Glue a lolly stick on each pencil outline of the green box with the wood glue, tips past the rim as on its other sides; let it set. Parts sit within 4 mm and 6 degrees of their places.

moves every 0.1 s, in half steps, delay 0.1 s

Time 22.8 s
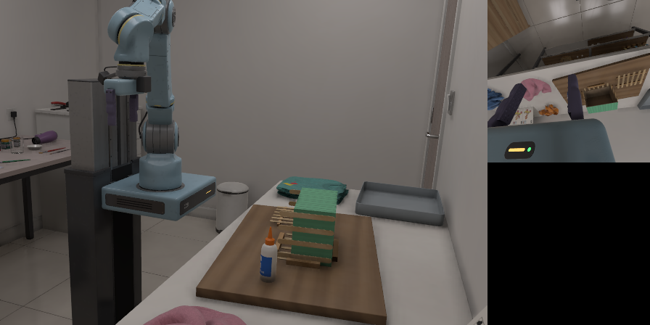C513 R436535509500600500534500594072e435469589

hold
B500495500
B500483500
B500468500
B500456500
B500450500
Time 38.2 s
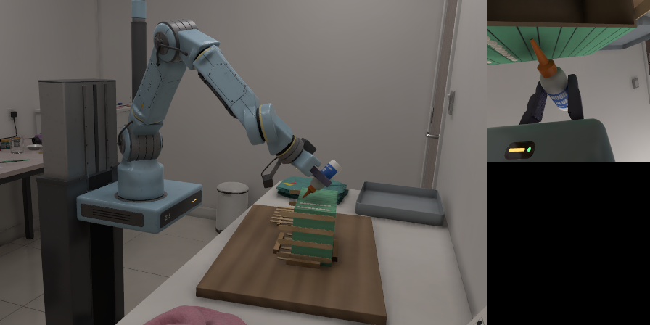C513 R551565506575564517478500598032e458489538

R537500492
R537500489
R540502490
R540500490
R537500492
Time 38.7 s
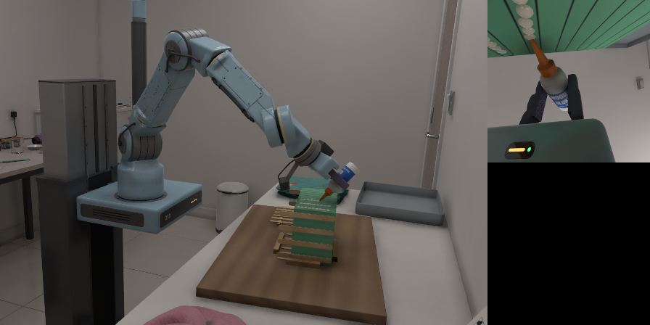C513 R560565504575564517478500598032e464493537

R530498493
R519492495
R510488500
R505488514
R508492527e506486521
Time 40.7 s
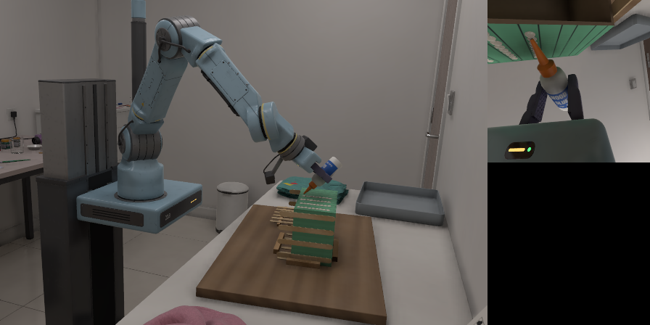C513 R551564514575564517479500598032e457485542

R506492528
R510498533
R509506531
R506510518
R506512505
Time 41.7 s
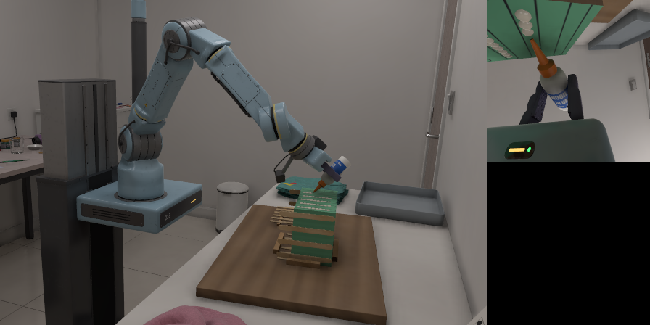C513 R560565519575564517478500598032e463487543

R540500490
R537500492
R531500491
R519494495
R510486500
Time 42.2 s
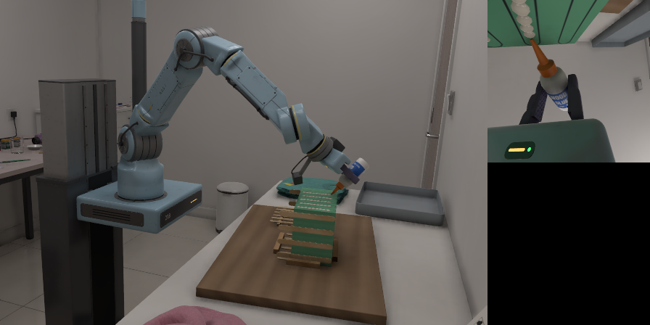C513 R569565517575564517478499598032e470492543

R505486514
R506492528
R507500532
R506506531498500501500
R503510520
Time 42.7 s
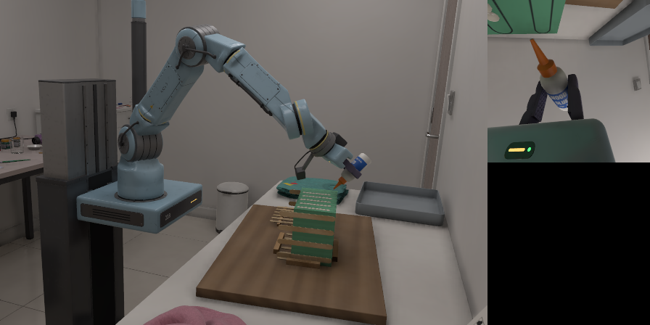C513 R571564523575565516478500598032e470490546

R497510510
R482508503
R471504505
R463498508
R462498509e472482506
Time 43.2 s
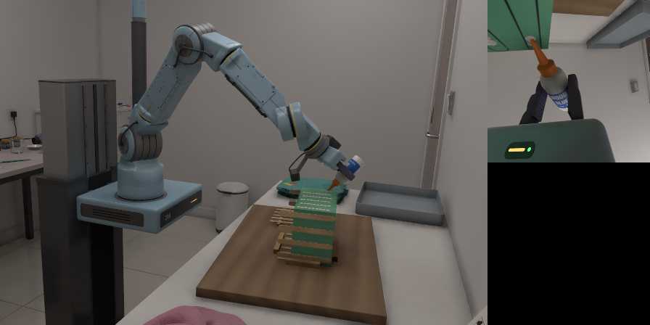C513 R565565526575565516478500598032e466487546

R459500509e472482506
R460498510e472482503
R463498508e474484502
R470498507e478488504
R481494505e485490507
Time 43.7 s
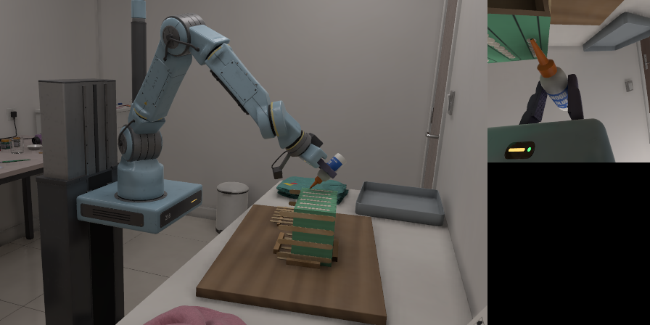C513 R556565528575565516479500598032e460484547

R491488502
R497490500
hold
R500500500
hold
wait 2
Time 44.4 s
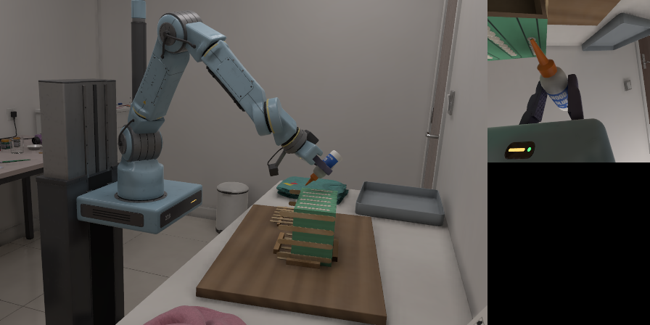C513 R554563528574565516478500598032e458482548

hold
R500502500
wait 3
R499490498502502499500
R498480494504504499500
R489468478512512499500
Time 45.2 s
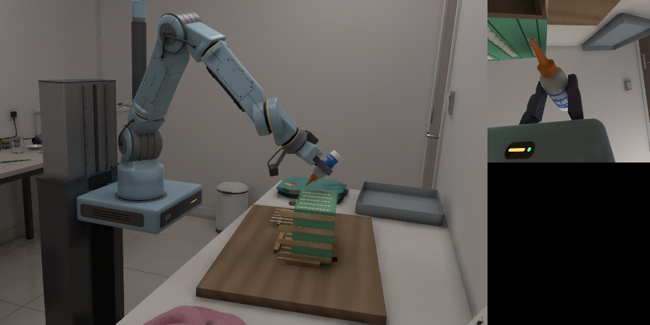C513 R554563528575564516479500598032e458482548

R479462463522522499500
R472466446533534497500
R470474437545542496500
R470482435549546495500
R474486439551546494500
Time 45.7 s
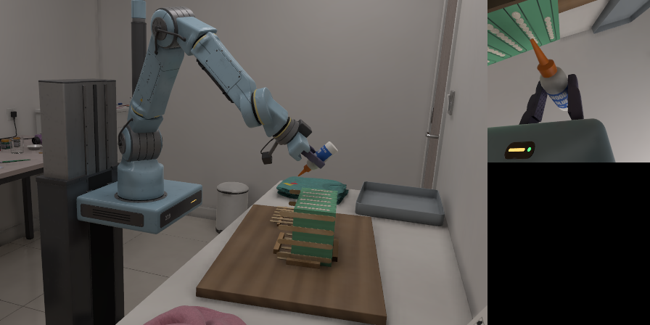C513 R547554515580558512508470595032e452479548

R476492443552544493500
R477496447552542493500
R477500447552540493500
R478504449554540492500
R478508449556538490500
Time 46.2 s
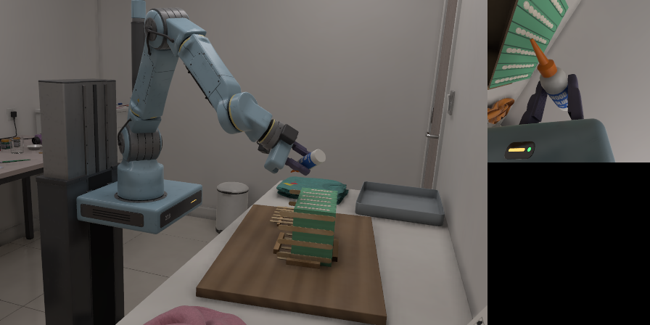C513 R541553500587548505537428558032e449481543

R478508451556536488500
R478510451556536488500
R478514451557534486500
R479516453557532486500
R479518453556532485500
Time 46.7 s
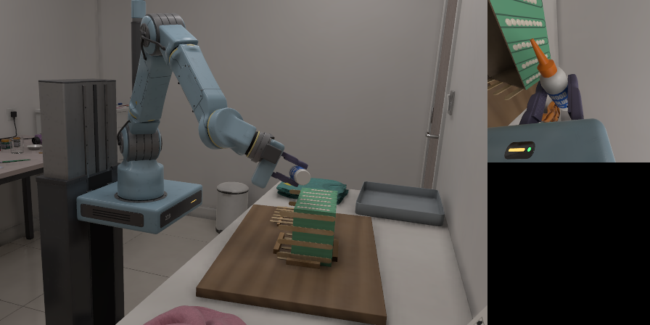C513 R535556486593537497537407497032e448486535

R479518456558530484500
R478522454559528482500
R476524453561526481500
R476526455560524480500
R474528457560522480500
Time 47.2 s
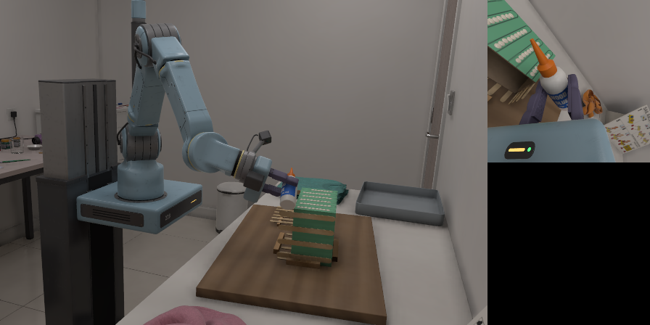C513 R529561473596525489514422439032e446494526

R476528455561522478500
R476530455561520478500
R476532458560518477500
R475534461559516475500e478544459
R477538463556514478500
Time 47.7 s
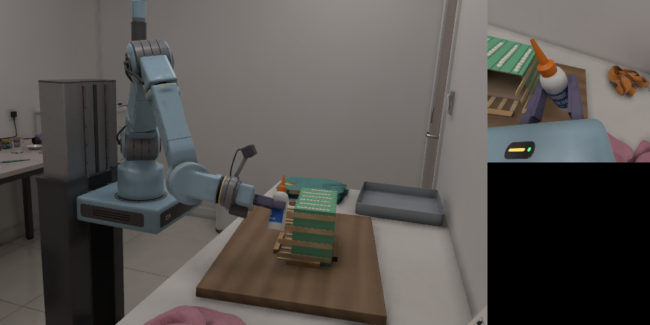C513 R523569462598514483489464407032e443503517

R481546472542510483500
R489552483526508488500
R497558492512504493500
R498562497
R500554500
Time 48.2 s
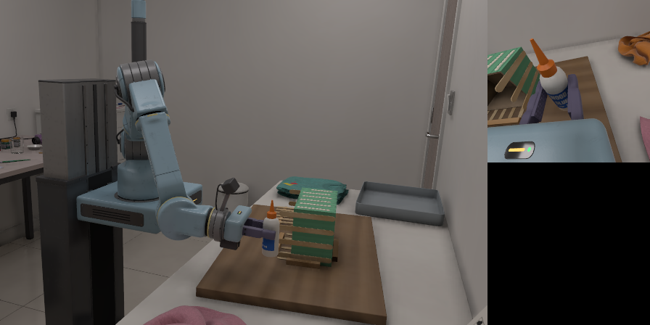C513 R519584455597506478478500402032e441518506

R498546501
R501534502
R500524500501500502500
R500512500
R500506500
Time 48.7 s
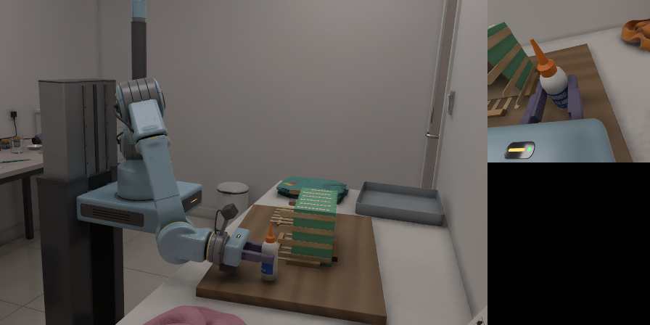C513 R519594455597507478478500402032e442524504

R500504500
hold
hold
R500502500500500500514
hold
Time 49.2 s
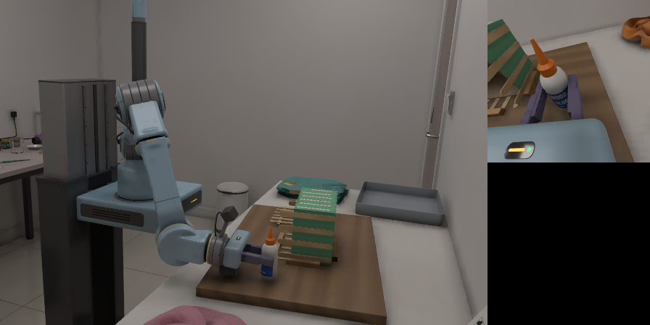C513 R519594455597507478478500402032e442525504

hold
hold
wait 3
R496498498
R486496498
R474492499
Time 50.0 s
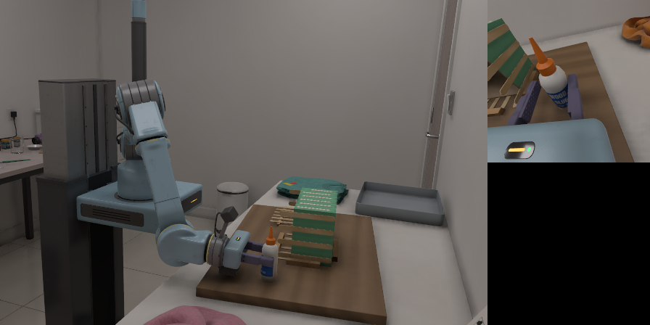C513 R518594455597507478478500402046e441524504

R460484508497500502500
R453478518492498506500
R461478532479496516500
R481482545467492525500
R501486554457488536500
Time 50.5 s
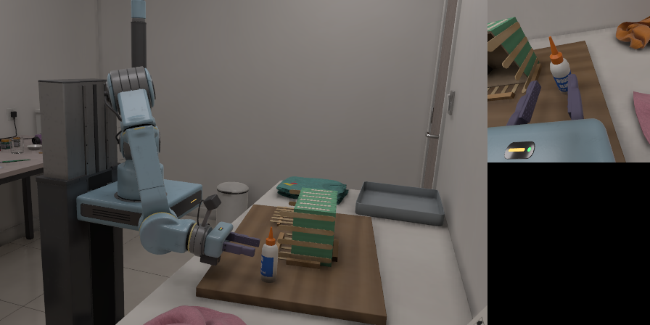C513 R508590460597513479481487403046e436513508

R510490560450486540500
R512490562449484542500e527436552
R509490561449480542495e525440556
R506492561449476542500
R506494561452472542480
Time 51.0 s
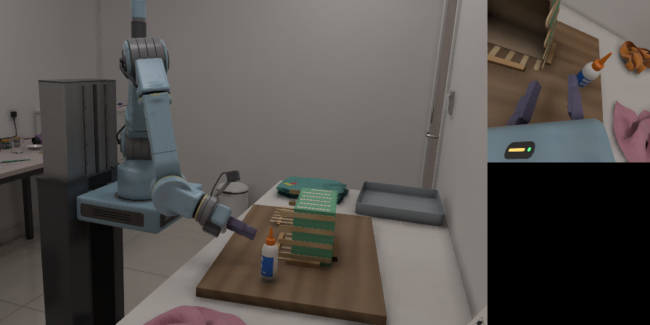C513 R510587477590539481509441420043e444496523

R503492560453468541500
R499494561453466541487
R498494560458464540500
R496494558460460540500
R495494556462456539500
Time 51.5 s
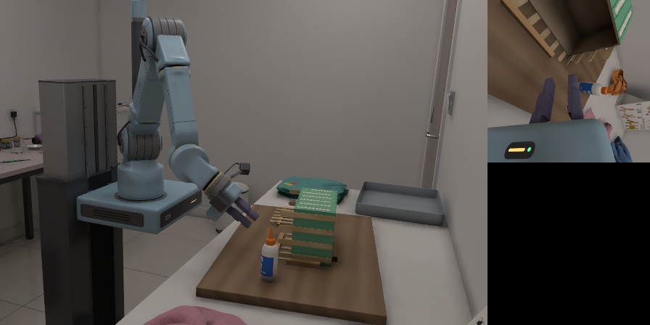C513 R510585493575564484555426462022e450483540

R494494558463456538500
R494494558466454538500
R494494555468450537500
R494496552474450535500
R496496551478450534500
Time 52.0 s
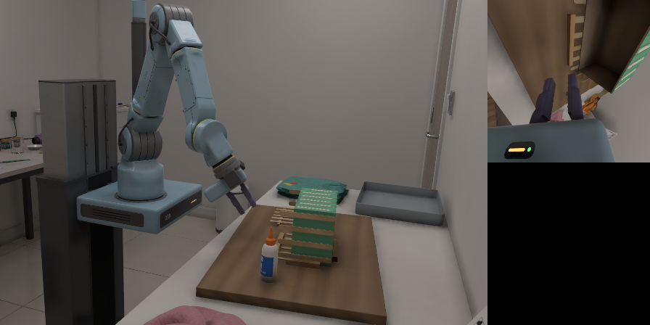C513 R508584509554583489583448517022e452476555

R499496551480450533500
R499496551481448532500
R502498552484444532500
R506500554487442532500
R514502557490440533500
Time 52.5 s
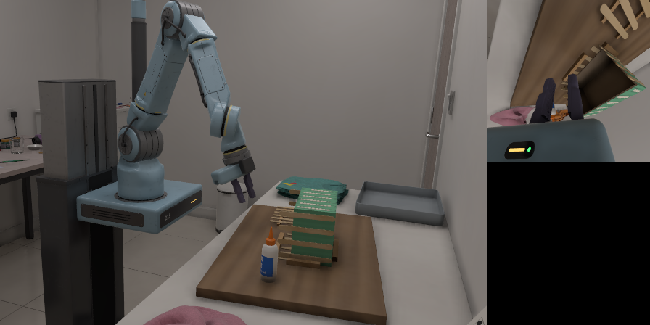C513 R508583522533594494576477561022e457474566

R520502560494438532500
R536508563496440531500
R549516561498446527500
R552528551500458520500
R547540535503472513500
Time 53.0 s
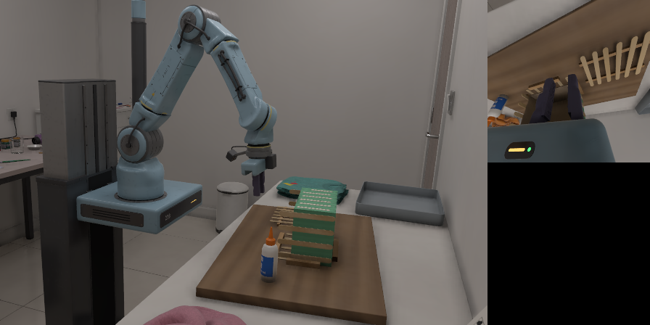C513 R517585540505600499530500595022e472478577

R537550519502484506500
R524552505
R512540499500500500500
R507528500
R504514499
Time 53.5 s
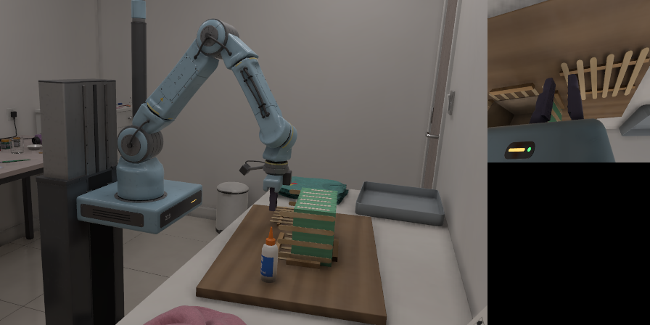C513 R525597543500600500521500598022e482486575

R502504499
hold
hold
hold
R499506498
R499514498
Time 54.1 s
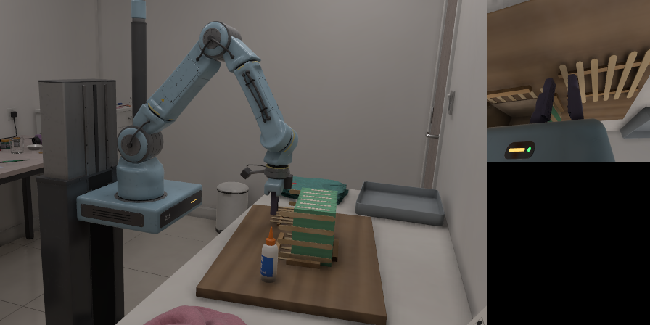C513 R525599543500600500521500598022e483486574

R499520498
R497522500500502500500
R498520501
R500518500
R500514500
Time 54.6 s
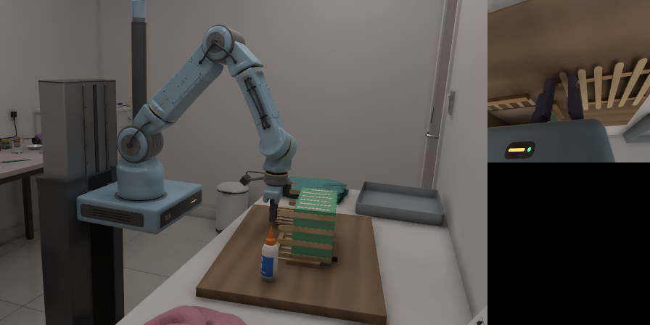C513 R525604543500600500522500598022e485488573

R500510500
hold
hold
R500500500500500500478
hold
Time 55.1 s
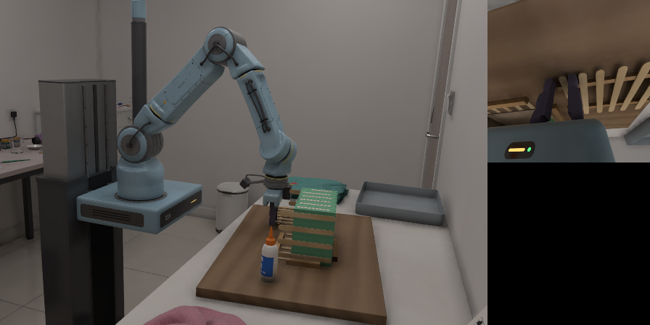C513 R525606543500600500522500598019e486490572

hold
hold
hold
hold
hold
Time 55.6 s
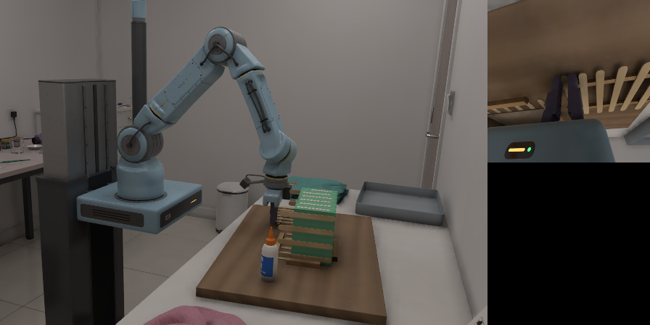C513 R525606543500600500522500598010e486490572

hold
R500492500
R500482500
R499460496
R498436491
R497416487
R498406484
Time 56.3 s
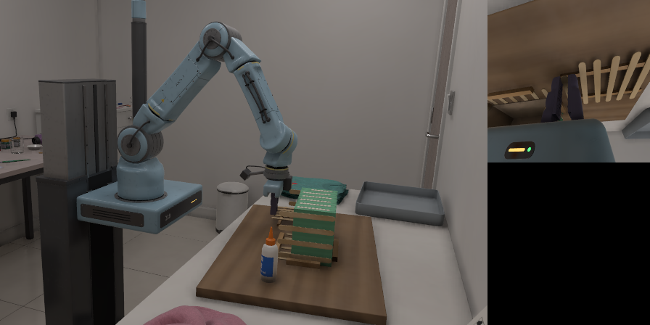C513 R525597542500600500522500598010e481485574

R499406478
R499414468
R500436447501502502500
R501460426
R504482409500500500500
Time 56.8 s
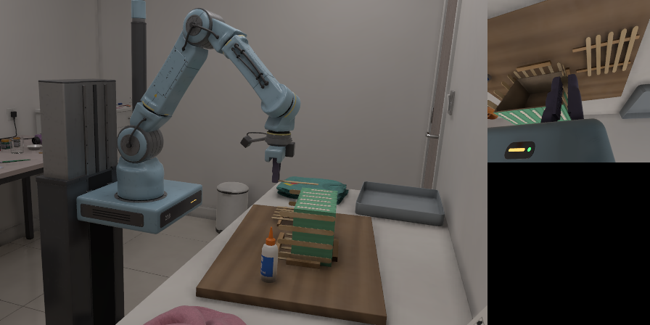C513 R524572532500600500522500597010e471479573

R503492402
R504498399
R504502404
R505504414
R502506420e520536454
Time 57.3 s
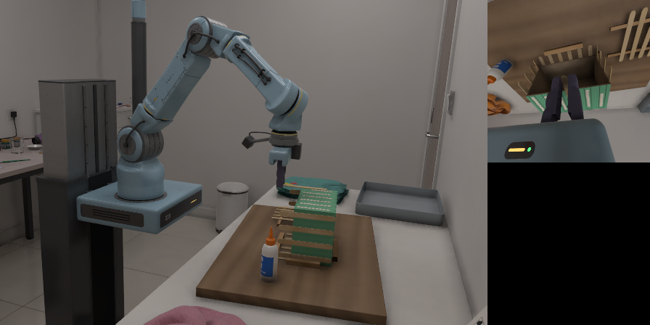C513 R525571505500600500522500597010e476487558

R501508429
R503508435
R502506450
R501504469
R500500487
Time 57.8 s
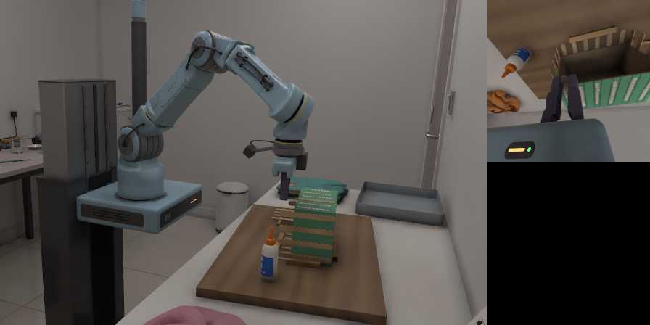C513 R526572488500600500522500597010e479495548

hold
R500500500
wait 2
R500506500
R502510499
R502512499
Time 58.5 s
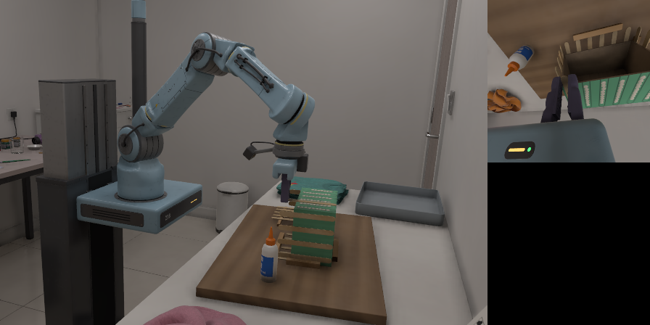C513 R526573487500600500522500597010e479496548

R500510500
R500508500
R500508500
hold
R500500500500502500510
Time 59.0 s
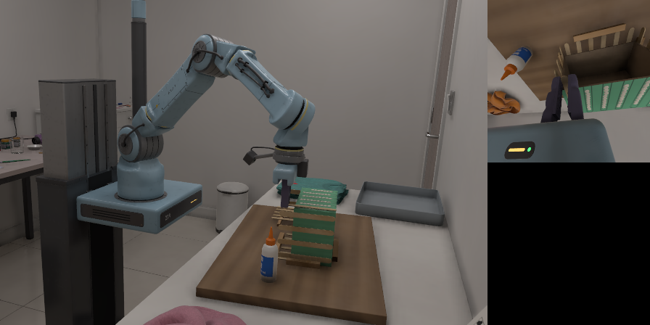C513 R526576487500600500522500597010e480497547

R500500500500502500506
hold
hold
hold
hold
R501492502
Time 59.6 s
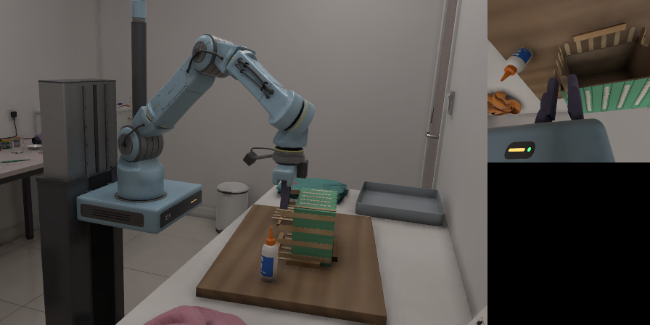C513 R526576487500600500523500597016e480497547

R501486504
R498486511
R496490521
R496492544
R498492567500500500503
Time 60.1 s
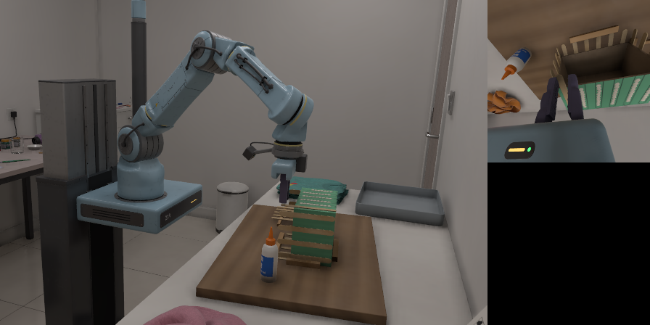C513 R525573491500600500523500597016e479494549

R499494584
R498496592
R497498595
R497498598
R498498597
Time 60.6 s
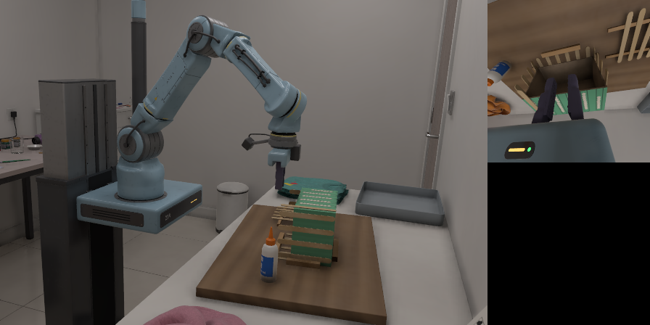C513 R525572515500600500523500597019e475484564

R500500596501500502503
R501508590
R502522582
R504544568
R504566552500500500500
